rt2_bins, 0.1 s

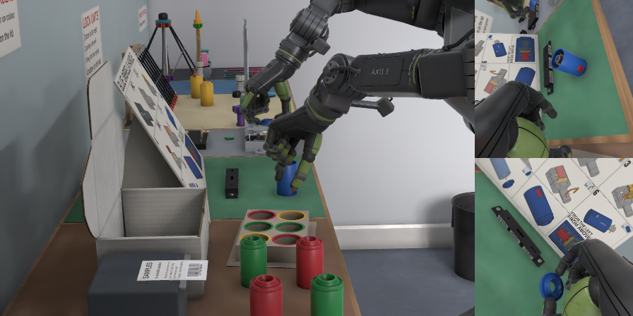R 466 -105 92, -1 1 -100, 94 35 0, 19, tips 17 23 106, 17 70 108, 6 44 69, -10 41 61, -21 40 55. L 439 193 70, 32 15 -93, -42 91 0, 26, tips 15 -18 124, 16 -75 126, 6 -43 74, -10 -41 66, -21 -39 59. Base. Camera 504 1505 486, 2 -96 -28, -100 -1 -2

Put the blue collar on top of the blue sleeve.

0 125 146 129 128 128 128 209 128 128 128 128 128 128 128 128 128 128 128 128 128 128 128 128 128 128 128 128 128 186 128 128 128 128 128 128 128 128 128 128 128 128 128 128 128 128 128 128
